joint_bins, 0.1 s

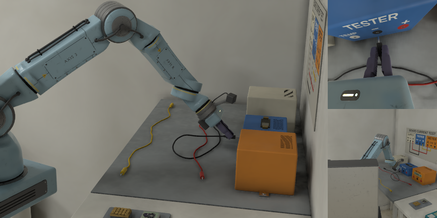R joints 38 52 8 88 -99 36 -76, 592 -442 845, 23 -67 -71, -94 -34 1, 10. Torso joints 469. Base. Camera -850 -1083 1417, 82 50 -30, 52 -85 1

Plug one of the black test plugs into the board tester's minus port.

128 129 128 126 130 128 126 2 128 128 128 128
